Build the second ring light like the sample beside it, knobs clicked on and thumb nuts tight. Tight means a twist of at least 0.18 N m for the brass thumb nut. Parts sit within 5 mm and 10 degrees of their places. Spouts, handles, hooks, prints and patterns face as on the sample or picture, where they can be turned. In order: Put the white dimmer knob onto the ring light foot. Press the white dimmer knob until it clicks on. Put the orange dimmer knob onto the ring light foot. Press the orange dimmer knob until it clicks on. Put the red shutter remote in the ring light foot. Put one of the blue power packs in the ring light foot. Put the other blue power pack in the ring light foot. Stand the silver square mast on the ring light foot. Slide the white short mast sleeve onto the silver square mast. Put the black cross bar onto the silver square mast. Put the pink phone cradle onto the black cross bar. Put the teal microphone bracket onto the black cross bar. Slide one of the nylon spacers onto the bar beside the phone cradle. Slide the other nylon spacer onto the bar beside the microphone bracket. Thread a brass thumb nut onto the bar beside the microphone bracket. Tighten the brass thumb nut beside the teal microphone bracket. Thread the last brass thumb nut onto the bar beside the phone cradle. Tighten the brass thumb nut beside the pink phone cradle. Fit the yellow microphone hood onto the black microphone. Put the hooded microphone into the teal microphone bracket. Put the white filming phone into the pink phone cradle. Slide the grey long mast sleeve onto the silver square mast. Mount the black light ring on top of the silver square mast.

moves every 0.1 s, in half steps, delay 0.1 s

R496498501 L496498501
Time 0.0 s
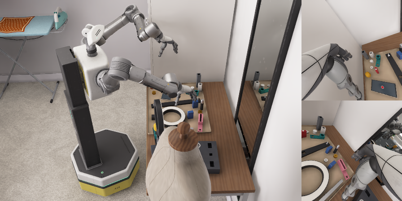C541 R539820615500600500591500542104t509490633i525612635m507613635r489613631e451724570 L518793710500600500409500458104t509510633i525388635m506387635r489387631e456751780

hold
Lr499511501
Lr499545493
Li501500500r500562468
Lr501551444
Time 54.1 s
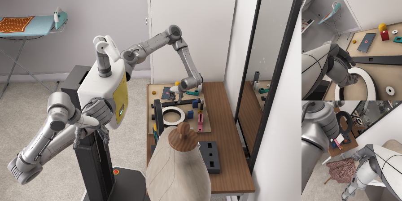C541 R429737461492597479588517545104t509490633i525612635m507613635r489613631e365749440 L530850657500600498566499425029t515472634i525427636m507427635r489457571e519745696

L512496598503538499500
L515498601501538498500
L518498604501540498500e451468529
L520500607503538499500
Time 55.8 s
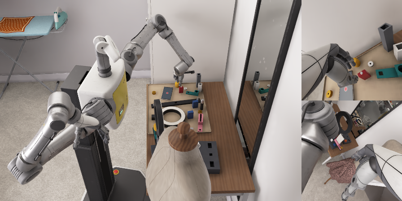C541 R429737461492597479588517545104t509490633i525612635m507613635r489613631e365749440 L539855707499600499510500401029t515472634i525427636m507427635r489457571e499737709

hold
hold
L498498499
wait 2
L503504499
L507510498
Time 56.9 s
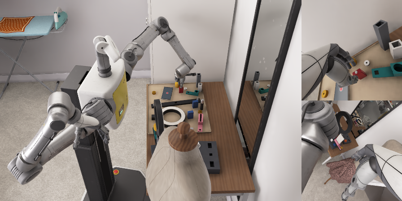C541 R429737461492597479588517545104t509490633i525612635m507613635r489613631e365749440 L542862706499600500510500401029t515472634i525427636m507427635r489457571e504741707

L498524499
L496518499
hold
hold
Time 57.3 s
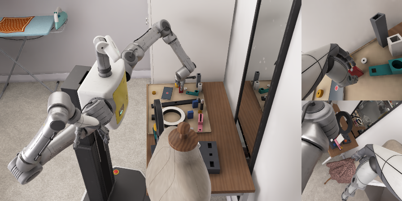C541 R429737461492597479588517545104t509490633i525612635m507613635r489613631e365749440 L542866706500600500510500401029t515472634i525427636m507427635r489457571e506744706

L500498500
hold
Lt500499500i500503499m500501500
Lt501496501i500506500m500504501
Lt501496500i500505500m500504500
Lt501495500i500504500m500505500
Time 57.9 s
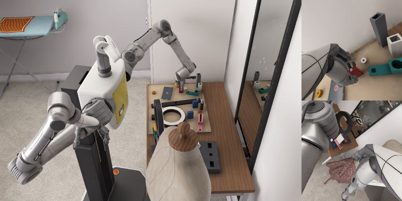C541 R429737461492597479588517545104t509490633i525612635m507613635r489613631e365749440 L542866706500600500510500401023t515469634i525431635m507429636r489457571e506744706

Lt501495500i500505500m500506500
Li500505500
Lt501496500i500505500m500505500
Lt500498500i500506500m500506500
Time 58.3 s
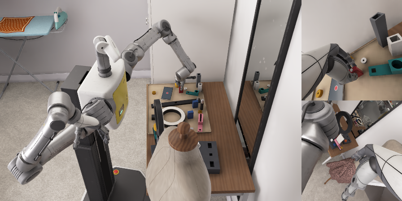C541 R429737461492597479588517545104t509490633i525612635m507613635r489613631e365749440 L542866706500600500510500401012t516465634i526437636m507435636r489457571e506744706

Li500501500m500501500
Lt501491497i499503498m500503498r500500499
Lt502483494i498506497m499505496r500500497
Lt502480493i498509496m499508495
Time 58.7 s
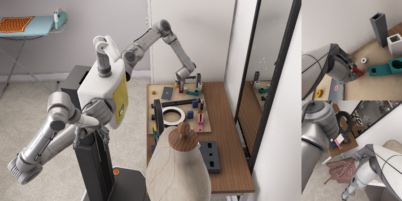C541 R429737461492597479588517545104t509490633i525612635m507613635r489613631e365749440 L542866706500600500510500401010t516464634i526438636m507437636r489457571e506744706

L498496499t502482494m499509496r500500497
L498486499t501483494i498510496r500500497e501488498
L499474497500502500500t501483494r500500497
L500460489500506500500t501482494r500499497
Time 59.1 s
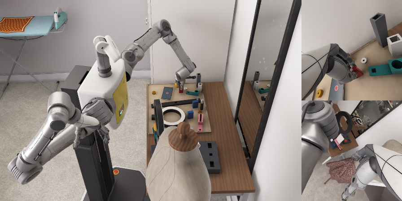C541 R429737461492597479588517545104t509490633i525612635m507613635r489613631e365749440 L542864706500600500510500401009t516463634i525438635m506438635r489457567e505742706

L502446475500510500500t501482494i499510497r500499497
L508440448500516500500t501482494r500499497
L515438422500520500500t501482494r500499497
L518442407500524500500t501482494
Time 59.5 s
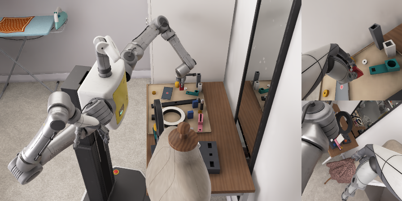C541 R429736461492597479588517545104t509490633i525612635m507613635r489613631e365749440 L543853698500600500501500400009t516463634i526438636m506438635r489455563e503736706

L520448401500528500500t501482494r500499498
L520454397500532500500t501482494r500499499
L520458397500532500500t501482494r500499499e538490475
L518460396498532499500t501482494e542490470
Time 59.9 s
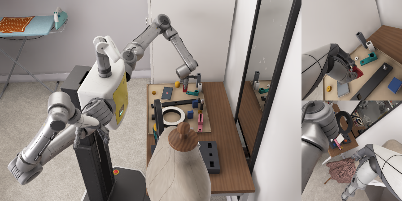C541 R429737461492597479588517545104t509490633i525612635m507613635r489613631e365749440 L548843677500600500480500402009t516463634i526438636m506438635r489454560e508734703

L517462393498534499500t501482494e546492465
L515466393500536500500t501482494e550496460
L515466393500538500500t501482494e552496455
L513470392500538500500t500482494
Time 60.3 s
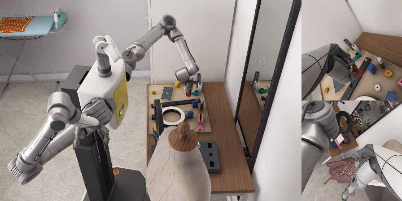C541 R429737461492597479588517545104t509490633i525612635m507613635r489613631e365749440 L552835655501600500456500410009t516463634i526438636m506438635r489454560e519733694

L511472391499538502500t500482494
L509476391499538502500t500482494
L507480390498538499500t500482494
L505486389498540499500t500482494
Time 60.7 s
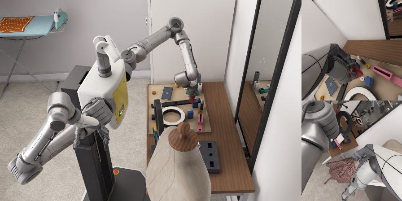C541 R429737461492597479588517545104t509490633i525612635m507613635r489613631e365749440 L554830631500600500433500426009t516463634i526438636m506438635r489454560e530733682

L506488388498540499500t500482494e551498422
L503496389498538499500t500482494m500508497
L501502388498538499500t500482494
L499508389498538499500t500482494i498510496
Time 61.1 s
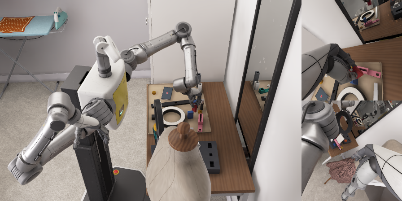C541 R429737460492597479588517545104t509490633i525612635m507613635r489613631e365749440 L556828608500600500415500447009t516463634i526438636m507438635r489454560e541734665

L498514391498536499500t500482494
L496522392500534500500t500482494
L495528394498534499500t500482494
L494534396498532499500t500482494
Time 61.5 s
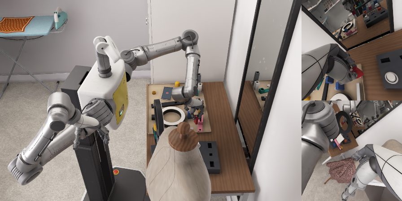C541 R429737460492597479588517545104t509490633i525612635m507613635r489613631e365749440 L555832584500600500404500471009t516463634i526438635m507438636r489454560e548739647

L494540396498532499500t500482494
L494544398498530499500t500482494
L494546402498526499500t500482494
L493548417498522499500t500482494
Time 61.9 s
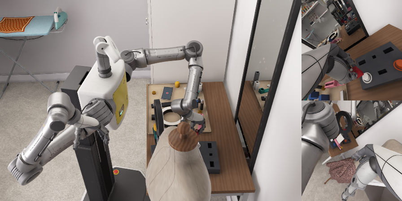C541 R429737460492597479588517545104t509490633i525612635m507613635r489613631e365749440 L554841562500600501400500494009t516463634i526438635m507438636r489454560e551747628

L494548434498518499500t500482494
L497540461496512499500t500482494
L500528483t500482494
L501514498498502499500t500482494
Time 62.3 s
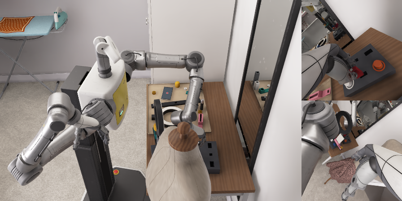C541 R429737460492597479588517545104t509490633i525612635m507613635r489613631e365749440 L554850549500600500400500505009t516463634i526438635m507438636r489454560e551754620

Lt500482494
L499500504t500482494
Lt500482494
Lt499482494
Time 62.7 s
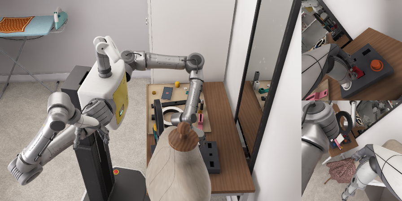C541 R429737460492597479588517545104t509490633i525612635m507613635r489613631e365749440 L554852548500600500400500506009t516463634i526438635m507438636r489454560e551754620

Lt499482494
Lt499482494
L501498504t499482494
Lt499482494
L499498504t499482494
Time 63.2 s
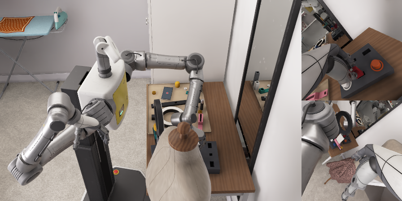C541 R429737460492597479588517545104t509490633i525612635m507613635r489613631e365749440 L554852549500600500400500506009t516463634i526438635m507438636r489454560e551754620

Lt499482494m500508496
Lt499482494
Lt499482494
L499500502t499482494
L501504503500498500500t499482494
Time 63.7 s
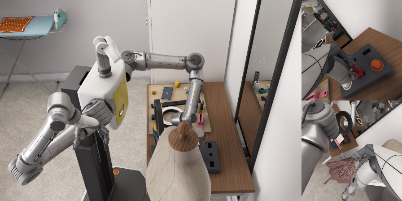C541 R429737460492597479588517545104t509490633i525612635m507613635r489613631e365749440 L554852549500600500400500506009t516463634i526438635m508438635r489454560e551754620

L502506501t499482494
L502506501501498498500t499482494
L502508501499496497500t499482494i498509497
L501508503t499482494
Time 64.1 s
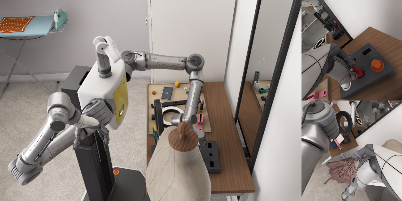C541 R429737460492597479588517545104t509490633i525612635m507613635r489613631e365749440 L555853549501600500400501503009t516463634i526438635m508438635r489454560e551756619

L501508503501498498500t499482494
L501510503t499482494
L499510502t499482494
L499510502t499482494
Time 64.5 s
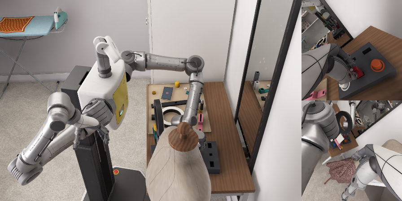C541 R429737460492597479588517545104t509490633i525612635m507613635r489613631e365749440 L555856549502600500400502502009t516463634i525438636m508438635r489454560e551758618

L499510502t499483494
L499510502t499483494
L497510501t499482494
L497510501t499482494
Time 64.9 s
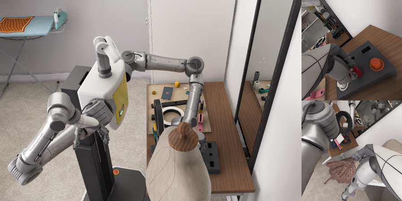C541 R429737460492597479588517545104t509490633i525612635m507613635r489613631e365749440 L555858549502600500400502502009t516463634i525438636m508438635r489454560e551760618

L499510504t499482494
L499508504t499483494
L499506504t499483494
L499504502t499482494
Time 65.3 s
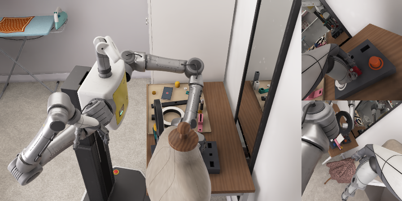C541 R429737460492597479588517545104t509490633i525612635m507613635r489613631e365749440 L555860549502600500400502503009t516463634i525438636m508438635r489454560e551761618

L499504502t499482494
Lt499483494
Lt499483494
Lt499483494
Lt499482494
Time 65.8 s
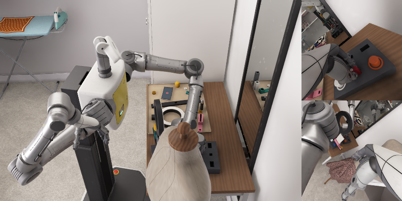C541 R429737460492597479588517545104t509490633i525612635m507613635r489613631e365749440 L555861549502600500400502503009t516463634i525438636m508438635r489454560e551762617

Lt499482494
Lt499491497i499505498m499504498
Lt500501500i500501500m500501500
Li500499500m500499500
hold
Lt500500499i500499500m500499500
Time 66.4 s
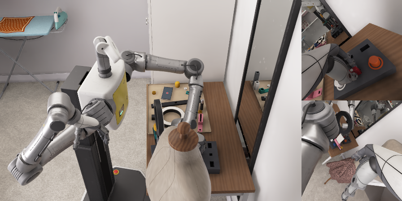C541 R429737460492597479588517545104t509490633i525612635m507613635r489613631e365749440 L555861549502600500400502503012t516465634i526437636m508436636r489454560e551762617

Lt500501500i500499500m500499500
Lt499504500i500495500m500495500r500500501
Lt499506500i500492499m500493499r500502505
Lt499504500i500494500r500503507
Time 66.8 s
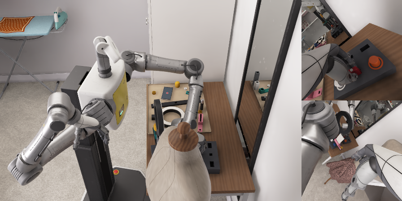C541 R429737460492597479588517545104t509490633i525612635m507613635r489613631e365749440 L555861549502600500400502503018t516468634i526434636m508433636r489454561e551762617

Lt500501500r500502507
L497494501m499499500r500501506
L497484503500496500500
L498464506500490500500
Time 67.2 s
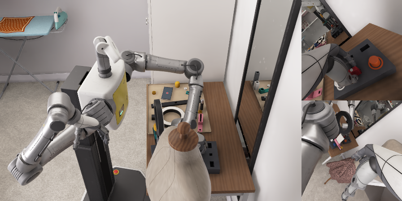C541 R429737460492597479588517545104t509490633i525612635m507613635r489613631e365749440 L555860549502600500400502502025t515470634i526429636m507429635r489457570e551761617

L499442508500486500500
L498420516500480500500r500500501
L500406530500472500500
L502410547499466502500t499504500i500496500m500497501
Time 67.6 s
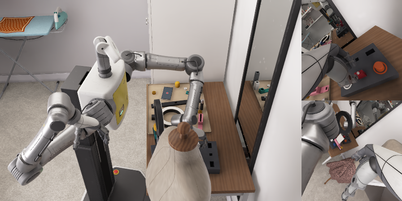C541 R429737460492597479588517545104t509490633i525612635m507613635r489613631e365749440 L555847551502600500401502490025t515470634i526429636m507429635r489457571e551752620

L501426568499464502500t499506500i500494500m500495501
L504446584500462500500m500495500
L505466593500462500500
L505480595502462501500
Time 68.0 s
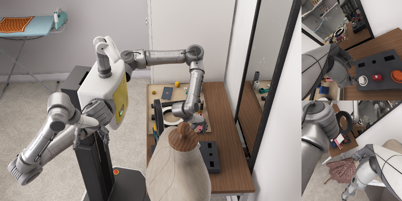C541 R429737460492597479588517545104t509490633i525612635m507613635r489613631e365749440 L556833565502600499407501464036t514475634i526423636m507424635r489457572e551744633

L504490597502462501500
L503494594502460501500
L503498594499460502500
L504500591499462502500
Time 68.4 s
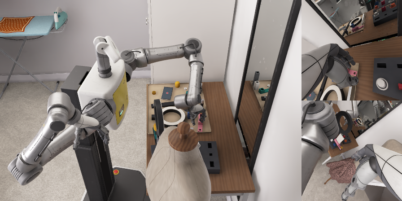C541 R429737460492597479588517545104t509490633i525612635m507613635r489613631e365750440 L557831585501600500420501439036t514476634i526423636m507423635r489457572e549743647

L503500592502462501500
L504502591502462501500
L503502588500462500500
L502504590500462500500e475494559
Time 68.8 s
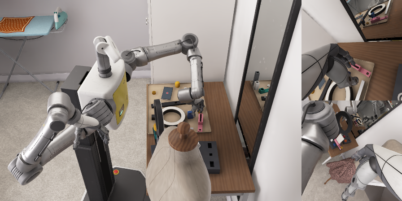C541 R429737460492597479588517545104t509490633i525612635m507613635r489613631e365750440 L558831603501600500440500420036t514476634i526423636m507423635r489457572e544743661

L502504590502462501500
L504506591502462501500
L504508591500462500500
L505508593500462500500
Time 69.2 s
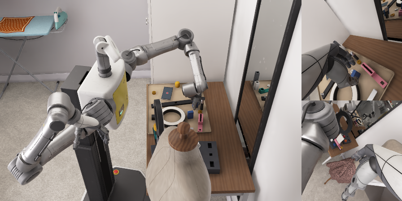C541 R429737460492597479588517545104t509490633i525612635m507613635r489613631e365750440 L559833622501600500465500406036t514476634i526423636m507423635r489457572e538742673

L504508597499462502500
L505512599500462500500
L504516603500462500500
L503526601500464500500
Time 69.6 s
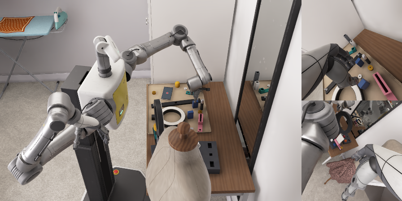C541 R429737460492597479588517545104t509490633i525612635m507613635r489613631e365750440 L560835642500600500492500400036t514476634i526423636m507423635r489457572e529742686

L503542594500466500500
L502556577500470500500
L502564556500474500500
L499556532500482500500
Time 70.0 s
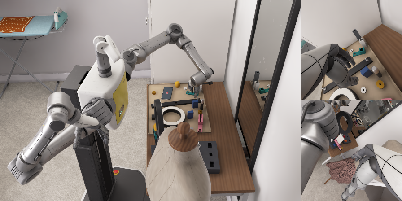C541 R429737461492597479588517545104t509490633i525612635m507613635r489613631e365749440 L561845661500600499516499401036t514476634i526423636m507423635r489457572e524747691

L500540513501490498500
L499520504503494499500e510512489
Le509500493
L498500499
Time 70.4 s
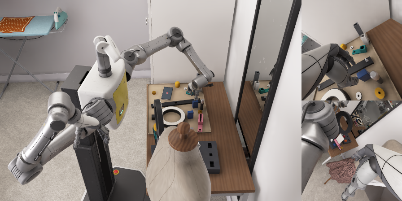C541 R429737461492597479588517545104t509490633i525612635m507613635r489613631e365749440 L561853664500600500524500403036t514476634i526423636m507423635r489457572e526750690

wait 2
L497498501
hold
L502506501
L506514500
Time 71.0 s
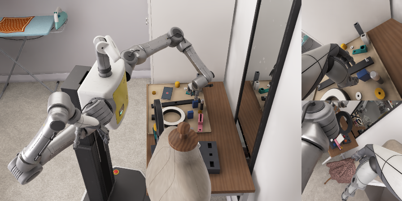C541 R429737461492597479588517545104t509490633i525612635m507613635r489613631e365749440 L561853663500600500523500403036t514476634i526423636m507423635r489457572e526751689

L510526501
L510534501
L508536503
L504532501
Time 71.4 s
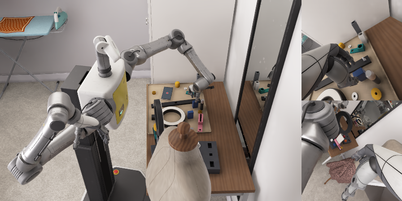C541 R429737461492597479588517545104t509490633i525612635m507613635r489613631e365749440 L564859663500600500523500403036t514476634i526423636m507423635r489457572e528755687

L498526499
L498520499
L499510502
hold
